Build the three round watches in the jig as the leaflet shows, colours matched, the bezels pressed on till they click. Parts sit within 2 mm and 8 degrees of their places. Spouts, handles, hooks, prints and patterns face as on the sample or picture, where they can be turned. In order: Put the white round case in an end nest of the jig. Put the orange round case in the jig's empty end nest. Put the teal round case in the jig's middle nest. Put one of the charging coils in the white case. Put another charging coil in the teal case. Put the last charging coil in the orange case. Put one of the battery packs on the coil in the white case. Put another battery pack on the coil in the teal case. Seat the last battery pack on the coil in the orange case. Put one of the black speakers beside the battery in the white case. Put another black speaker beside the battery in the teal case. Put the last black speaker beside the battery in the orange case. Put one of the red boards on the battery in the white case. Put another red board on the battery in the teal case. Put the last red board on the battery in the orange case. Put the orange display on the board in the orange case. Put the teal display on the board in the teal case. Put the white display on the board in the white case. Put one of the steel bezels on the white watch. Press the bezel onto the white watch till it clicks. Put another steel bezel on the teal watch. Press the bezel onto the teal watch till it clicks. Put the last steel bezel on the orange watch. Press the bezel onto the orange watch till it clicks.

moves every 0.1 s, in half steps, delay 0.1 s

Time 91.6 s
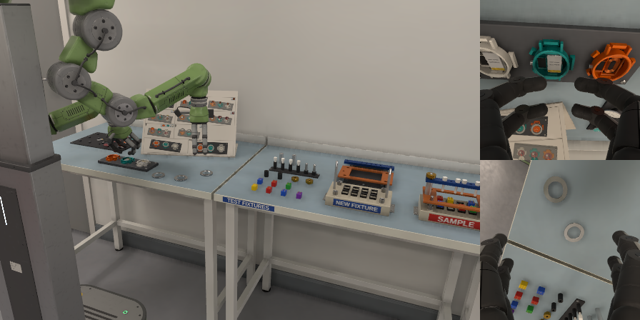C521 R462622601500600500491500600126t518426647i518574647m482574647r482426647e402578556 L382642642514592535406501535030t519524631i518477631m482477631r482523631e304601588

L441496579487466499500
L434500586486466501500
L431500589487466499500
L431498586487466499500
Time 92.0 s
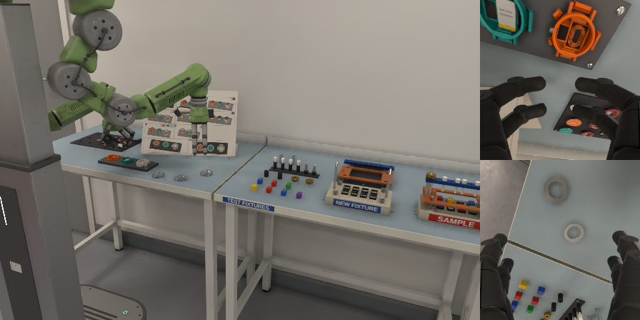C521 R462622601500600500491500600126t518426647i518574647m482574647r482426647e402578556 L369642658507596528401504512031t519524631i518476631m482476631r482524631e307601590

L433496588487464499500
L431498589487464499500
L431500589487464499500
L430498588486466501500
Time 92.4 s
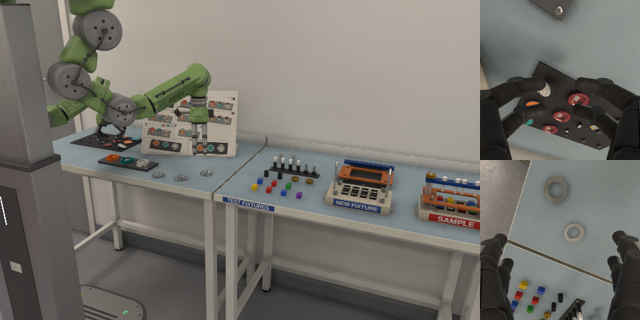C521 R462622601500600500491500600126t518426647i518574647m482574647r482426647e402578556 L352642679503598519402506483031t519524631i518476631m482476631r482524631e312599603

L433498588486466501500
L433498588487466499500
L431498586487464499500
L433498585487466499500
